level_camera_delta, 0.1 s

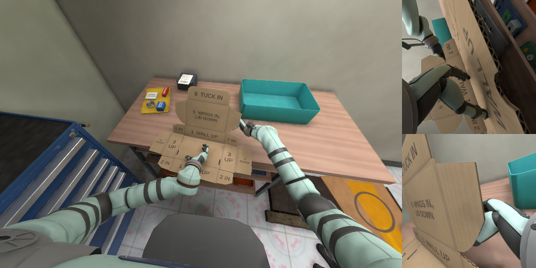R 106 505 448, -92 38 7, 9 3 100, 50, tips 12 6 104, 18 68 106, 3 68 105. L -33 556 320, -40 55 74, -86 5 -50, 80, tips 13 7 103, 18 -82 106, 3 -90 105. Base. Head 6 46. Camera 1369, -1 79 61, 100 1 0

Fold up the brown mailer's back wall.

R501502503500501500497t500504500i500499500m500500500 L497508502498499503486t502499500i507509502m500501501 B500500500 E500500
